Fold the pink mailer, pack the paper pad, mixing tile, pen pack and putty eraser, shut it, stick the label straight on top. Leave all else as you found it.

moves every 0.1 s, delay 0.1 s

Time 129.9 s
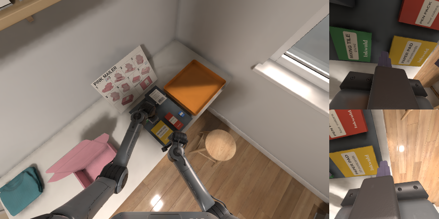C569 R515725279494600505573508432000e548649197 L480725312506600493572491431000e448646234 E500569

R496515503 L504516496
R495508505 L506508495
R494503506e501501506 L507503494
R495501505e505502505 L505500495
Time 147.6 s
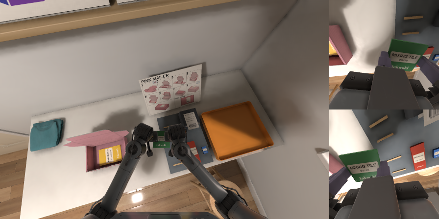C569 R510697279494600499600506501000e562651208 L481697279507600499600493501000e438651195 E500569

B479555528
B478559529
B477560530
L505499499 B476559530
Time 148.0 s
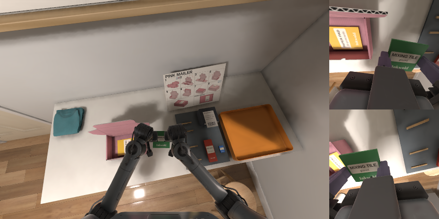C569 R510697279494600499600506500000e562651208 L481697279507600499600493501000e437651195 E500569

B477557529
B480552527
B482546524
B485538519
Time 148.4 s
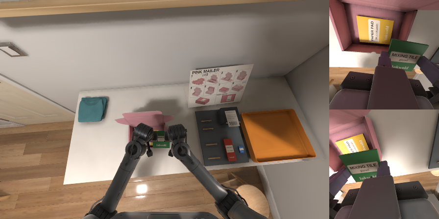C569 R509697279493600499600507500000e563651208 L480697279507600499600493501000e438650195 E500569

B489530515
B493520510
B497509505
hold
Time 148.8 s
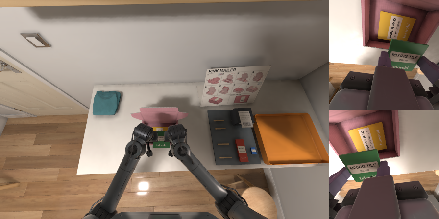C569 R509697279493600499600507500000e565651208 L480697279507600499600493500000e441650197 E500569

hold
hold
hold
hold
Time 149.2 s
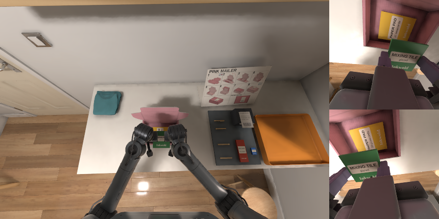C569 R510697279494600499600506501000e565651208 L481697279507600499600493501000e441650197 E500569

hold
R493506506 L505508507
R493515515 L504517515
R492521523501499502500 L504522523
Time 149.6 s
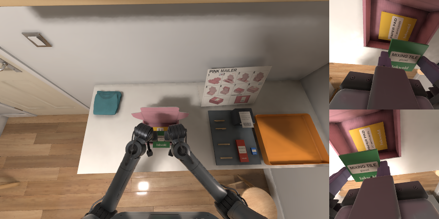C569 R510700281493600499600507500000e562651209 L481700281507600499600493501000e442651199 E500569

R493526527 L504526527
R493531525 L504531525
R493533519 L505534520
R494535509 L505535510
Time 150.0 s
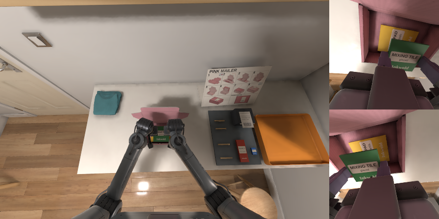C569 R509713292493600499600507501000e551650213 L480713291507600499600493501000e445651208 E500569

R494534503 L506534503
R494529500 L505529500
R494521500 L505522500
R495512500 L506513500
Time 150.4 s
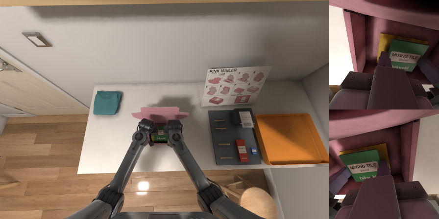C569 R509727293493600499600507501000e546649214 L480727293507600499600493501000e446651211 E500569

R495506500 L506507500
R498502500 L503502501
R501500501 L499500501
R505499501500500501500 L495499501
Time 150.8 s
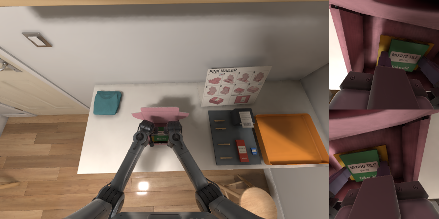C569 R509730293493600500600507501000e545649214 L480730293507600499600493500000e446651211 E500569

R508497501 L493497500
R506489500 L494489500
R503480499 L496480500
R501471500 L499472500
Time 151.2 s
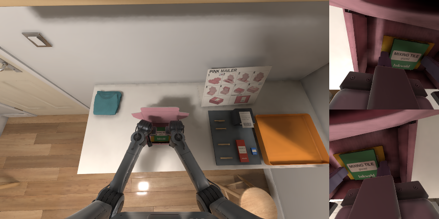C569 R511726293492600500600508501000e547650212 L477726293508600499600492500000e446651209 E500569

R500465500 L500465500
R500462500 L500461501
R504463499500500500540 L497462500501500500539
R524474494500500499540 L484473500509499501500
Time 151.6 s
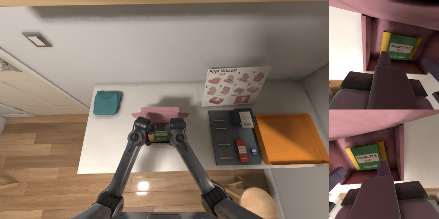C569 R512710293492600500600508501000e554651212 L477710293508600500600492500000e446651206 E500569

R546487488499500499540 L468484499518499503500
R558493483499500499540 L458489496523499503500
R562494483500499498540 L455488497526499503500
R565495484500499497540 L457487498525499503500
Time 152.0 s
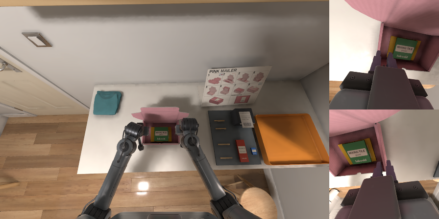C569 R532704288493600500600507501029e563651201 L462702292505596528600495500035e424648190 E500569

R565497484500500498540 L461487499523499503500
R565499485500500498529 L468490500520500502500
R565501485 L475493499515500502500
R566503485500500498500 L486496500508499501500e483489494
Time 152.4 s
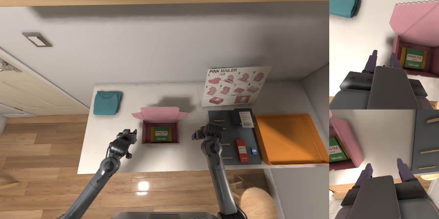C569 R561702281496600500600504502080e562649191 L447697291501582557600499500039e402638181 E500569

R566505485
R566505486500500498500 L500500501501500500500
R566505486
R566506485499500498500
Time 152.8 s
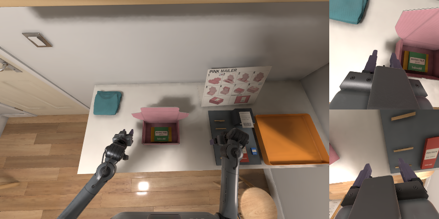C569 R590704274497600500600503502080e556650192 L444697292500579561600500500039e400637181 E500569

R564506486499500498500
R563505487500500498500 L500500500
R558505487500500498500
R548504489500500498500
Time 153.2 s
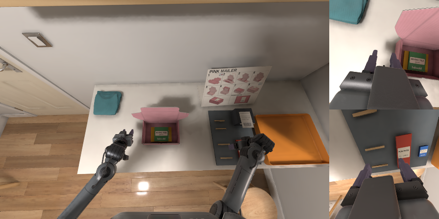C569 R618707268499600500600501502080e559651202 L444697292500579561600500500039e400637181 E500569

R537503493
R520502497
hold
hold
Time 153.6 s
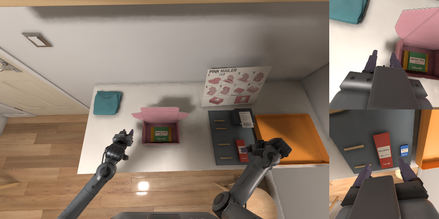C569 R631708265500600500600500502080e562651206 L444697292500579561600500500039e400637181 E500569

hold
R501511501
R501522501
R500530501
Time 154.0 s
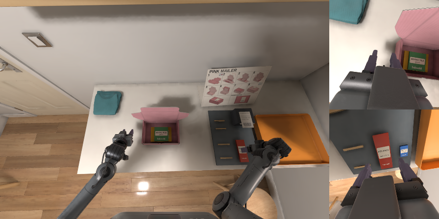C569 R632711265500600500600500502080e562651207 L444697292500579561600500500039e400637181 E500569

R501535502
R501533501
R501527501
R500517500
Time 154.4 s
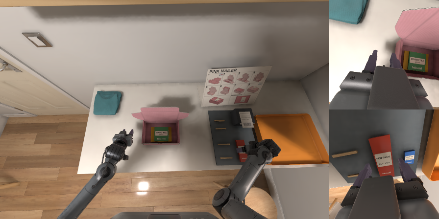C569 R632725266500600500600500502080e563651211 L444697292500579561600500500039e400637181 E500569

R500509500500499499462
hold
R500501500500500500500
hold
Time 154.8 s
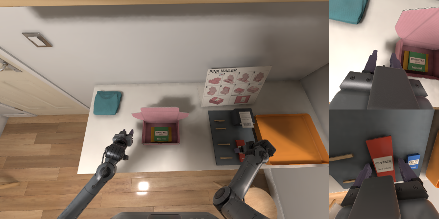C569 R632729266501600500600499503067e564651211 L444697292500579561600500500039e400637181 E500569

hold
hold
hold
hold
R500482500
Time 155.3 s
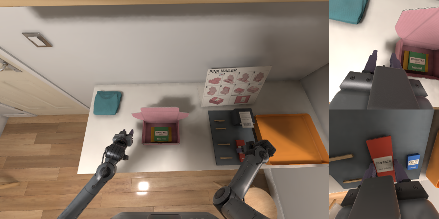C569 R632729266501600500600499503053e564651211 L444697292500579561600500500039e400637181 E500569

R498462500
R490448502500498500500
R476444506500494501500
R456459510499484501500e491499476
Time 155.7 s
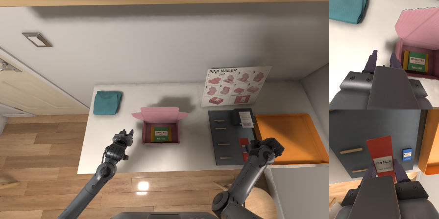C569 R627708267501600500600499507053e561651205 L444697292500579561600500500039e400637181 E500569

R439478514499475501500e489498472
R430492516500472501500
R428497517500472501500
R427499517500472501500 L500500500
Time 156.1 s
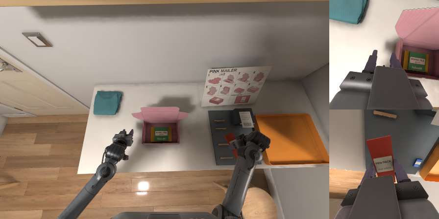C569 R598702274501600500589499545053e558650193 L444697292500579561600500500039e400637181 E500569

R427499517500472501500
R427499517500473501500
R427499517500472501500
R427500517499472501500
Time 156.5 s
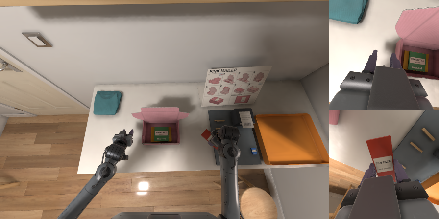C569 R567701281501600500563499578053e563649190 L444697291500579561600500500039e400637181 E500569

R427501517499473501500
R428503517500476501500
R427504516500479501500
R428506516500482501500
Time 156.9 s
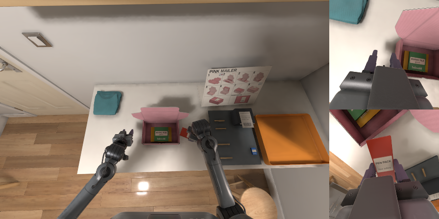C569 R535703288501600500530500595053e564651202 L444697291500579561600500500039e400637181 E500569

R428507517500484501500
R431508516500485500500
R436507514500486500500
R447506511500488501500
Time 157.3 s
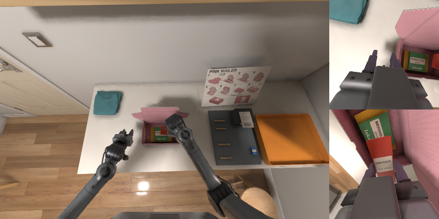C569 R505706295502600500508500600053e555650219 L444697292500579561600500500039e400637181 E500569

R459504509500491501500
R477502505500495501500
hold
hold
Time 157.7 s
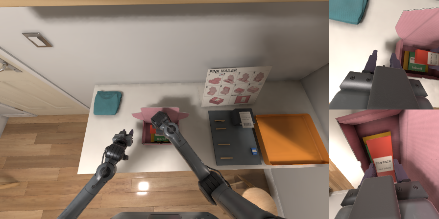C569 R494707297501600500499500600053e549648225 L444697292500579561600500500039e400637181 E500569

hold
R499508501
R500516501
R500523501
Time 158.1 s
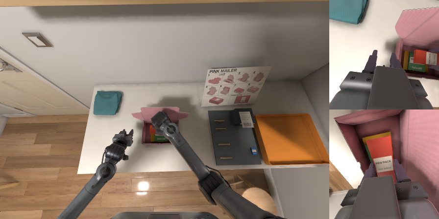C569 R494711297501600500499500600053e549648226 L444697292500579561600500500039e400637181 E500569

R500528501
R500529501
R500526500
R500521500
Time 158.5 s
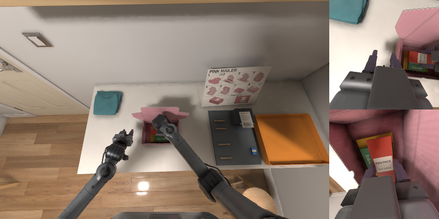C569 R494723297501600499499501600053e549647228 L444697291500579561600500500039e400637181 E500569

R500515500501500500513
R500507500
R501503500500500500500
hold
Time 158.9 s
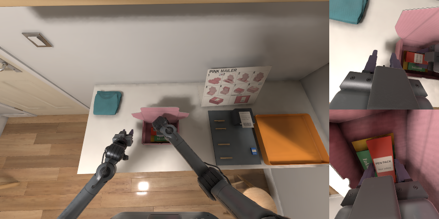C569 R494727297501600500499500600066e548647229 L444697291500579561600500500039e400637181 E500569

R500497500
R500483500
R500468500
R500456500
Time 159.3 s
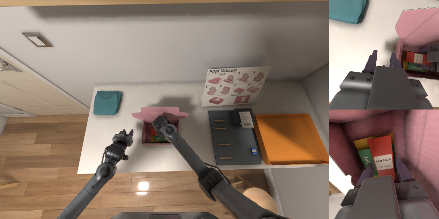C569 R494720297500600500499500600066e549648228 L444697291500579561600500500039e400637181 E500569

R503454499500500500505
R524468494
R549486488
R564494483499500499500
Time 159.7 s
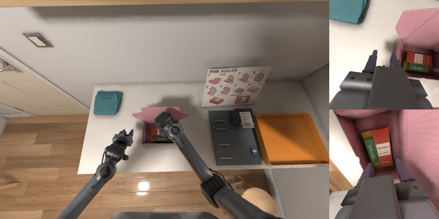C569 R505705295500600501499499600071e554650219 L444697292500579561600500500039e400637181 E500569

R567494482
R568494483e518502460
R569496483500499500500e513499462
R569497483e504497466
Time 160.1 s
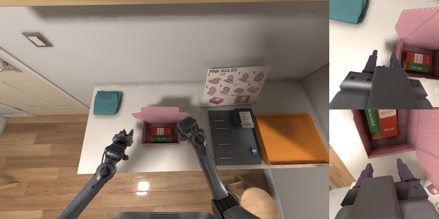C569 R535703287500600500498500600071e562651201 L444697291500579561600500500039e400637181 E500569

R569498484
R569501485
R569503486
R569504486500499499500
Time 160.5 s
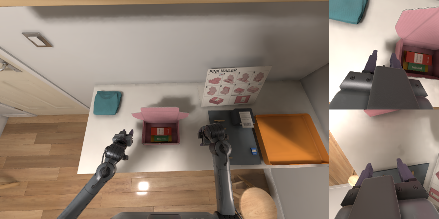C569 R565703281500600500498500600071e557649191 L444697291500579561600500500039e400637181 E500569

R570505487
R570506487
R569507487
R569506487
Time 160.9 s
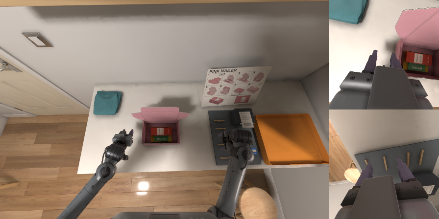C569 R596705275500600500497500600071e551650197 L444697291500579561600500500039e400637181 E500569

R570506487
R570506487
R569506487500499499500
R566506487
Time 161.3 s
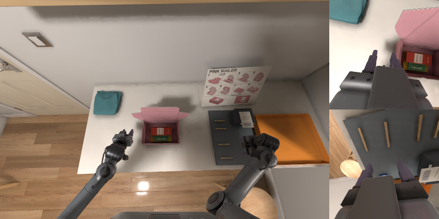C569 R626708269500600500497500600071e560651209 L444697291500579561600500500039e400637181 E500569

R562505488
R551504491
R539503494
R521502496
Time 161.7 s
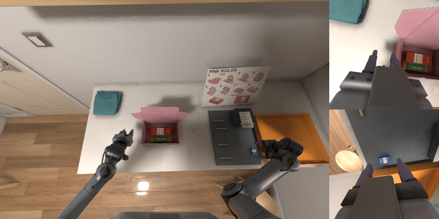C569 R649710265500600500496500600071e575650216 L444697291500579561600500500039e400637181 E500569

hold
hold
hold
R501509501
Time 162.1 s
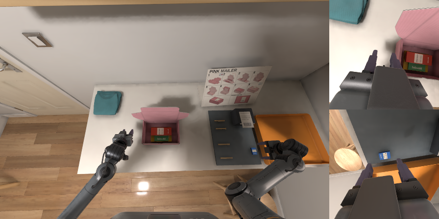C569 R651710264500600500496500600071e576650216 L444697291500579561600500500039e400637181 E500569

R500519501500501500500
R500527500500502500500
R501531500500502499500
R501529500
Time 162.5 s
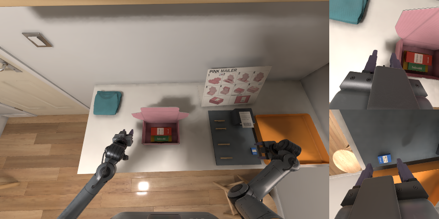C569 R651721264501600500498500600071e580649213 L444697292500579561600500500039e400637181 E500569

R500523500e505499499
R500515500e502500501
R499508501500500500465
R500503500
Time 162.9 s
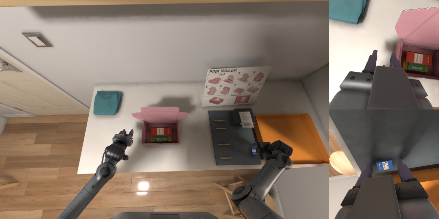C569 R651728264501600500499500600071e582649213 L444697292500579561600500500039e400637181 E500569

hold
hold
hold
hold
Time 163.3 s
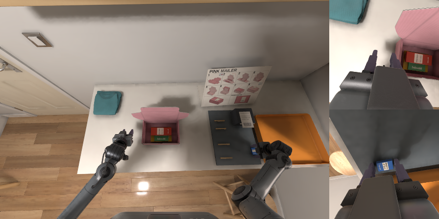C569 R651729265501600500499500600045e582649213 L444697292500579561600500500039e400637181 E500569

hold
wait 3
R500482500
R498463500
R488449503500502500500
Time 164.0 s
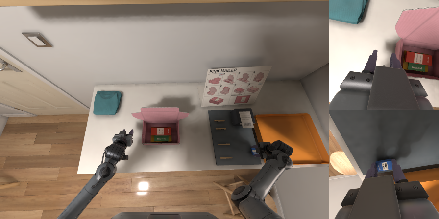C569 R651723264501600500499500600044e579649213 L444697291500579561600500500039e400637181 E500569

R475443506500506501500
R454458510500514501500
R437479513499522501500
R428493514499524501500
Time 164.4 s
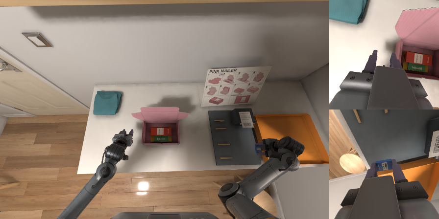C569 R636703268501600500514499599044e562651212 L444697292500579561600500500039e400637181 E500569

R428497515500523500500
R427499515501523500500
R426500515501523501500
R426500515501523502500e504496472
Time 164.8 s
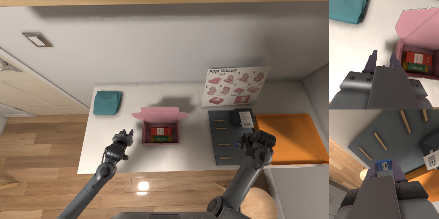C569 R605702274502600500548499588044e555650197 L444697292500579561600500500039e400637181 E500569

R427499516500523501500e514497479
R427499515500523501500e518499489
R426500515500523501500
R426500514500523501500
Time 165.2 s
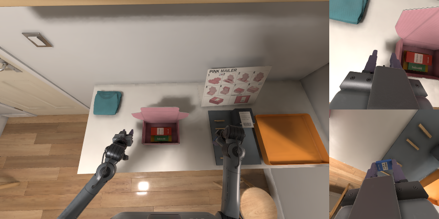C569 R573701281502600500575499566044e564649191 L444697291500579561600500500039e400637181 E500569

R425500513501523501500
R426503510501522501500
R426505507500520501500
R425506503500518501500
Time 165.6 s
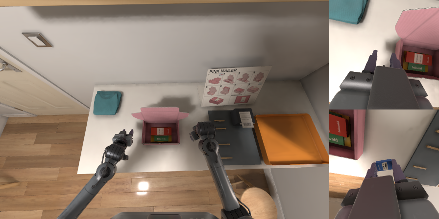C569 R540702285502600500593498537044e569651202 L444697291500579561600500500039e400637181 E500569

R426507501500517501500
R430508499500516501500
R434508499500515501500
R445506499500512501500
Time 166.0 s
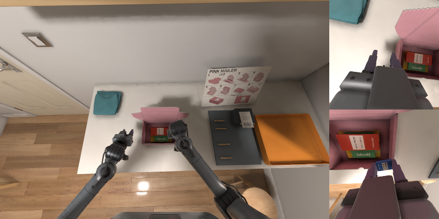C569 R509705286501600500599499512044e560651215 L444697292500579561600500500039e400637181 E500569

R459504500500509500500
R478502500500505500500
hold
hold
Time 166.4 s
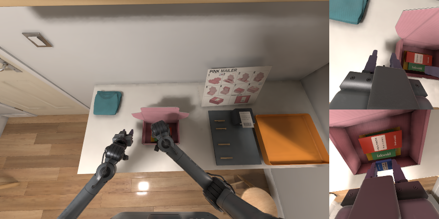C569 R494707286501600500600499501044e554650220 L444697292500579561600500500039e400637181 E500569

R500500500
R499501500
R500508499
R500516499
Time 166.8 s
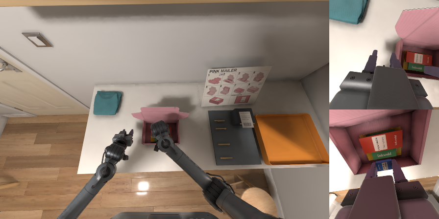C569 R494708286501600500600499501044e553650219 L444697292500579561600500500039e400637181 E500569

R500523498
R500528498
R501529499
R500526500
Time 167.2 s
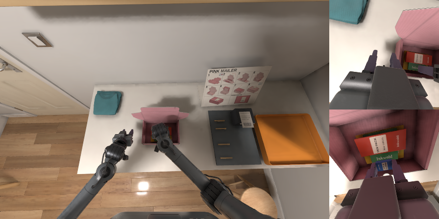C569 R494719285501600499600499501044e550650217 L444697291500579561600500500039e400637181 E500569

R501521500
R500515500501500500514
R500508500
hold
